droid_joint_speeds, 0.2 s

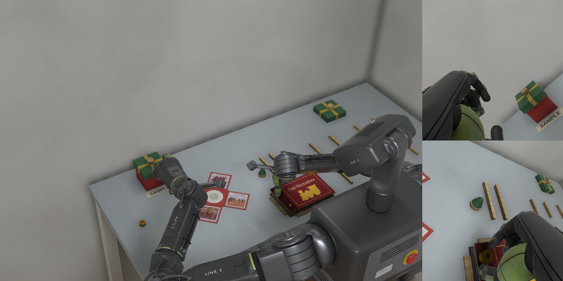R joints 60 17 -74 101 27 -114 104, 484 -64 842, -1 0 -100, 79 -61 0, 15, tips 15 26 124, 16 66 126, 6 45 70, -10 41 63, -22 40 56. L joints 51 67 -52 119 18 -51 56, 570 295 992, 58 7 -81, -81 12 -57, 24, tips 16 -20 107, 16 -74 108, 6 -43 74, -10 -40 66, -22 -40 59. Torso joints 380. Base. Camera -649 836 2250, 66 -38 -64, -50 -87 0

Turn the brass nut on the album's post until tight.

[0.00, 0.00, 0.00, 0.00, 0.00, 0.00, 0.00, 0.91, -0.052, 0.025, 0.000, 0.050, -0.025, 0.000, 0.000, 0.000, 0.000, 0.000, 0.000, 0.000, 0.000, 0.000, 0.000, 0.00, 0.00, 0.00, 0.00, 0.00, 0.00, 0.00, 0.75, 0.000, 0.000, 0.000, 0.000, 0.000, 0.000, 0.000, 0.000, 0.000, 0.000, 0.000, 0.000, 0.000, 0.000, 0.000, 0.000, 0.000, 0.000, 0.00]
